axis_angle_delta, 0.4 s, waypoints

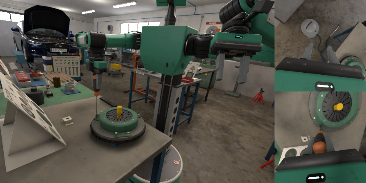R 578 -61 239, 0 -1 -100, 5 100 -1, 29. L 503 456 384, 43 21 -88, 42 -91 0, 45. Base. Camera 948 489 445, -74 -59 -33, -64 76 9

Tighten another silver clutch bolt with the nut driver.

right position: 0.0 0.3 0.0; rotation: 0.01 0.00 -1.00 50.6; gripper: 0.0
left position: 0.0 0.0 0.0
base: 0.0 0.0 0.0
